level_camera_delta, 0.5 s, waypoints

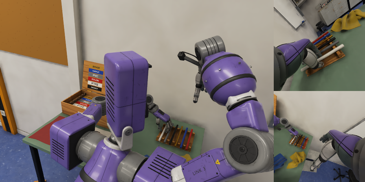R 265 329 647, 0 100 0, 54 0 84, 96, tips 15 -12 123, 21 106 124, 4 106 125, -13 107 122. L 218 759 958, 16 98 -7, -90 18 39, 20, tips 15 -29 124, 21 -64 125, 4 -64 125, -12 -65 122. Base. Camera 787, 3 46 89, 100 -6 0

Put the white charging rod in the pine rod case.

R500500500 L500500500500500500490t500495500i500505500m500505500r500505500 B500500500
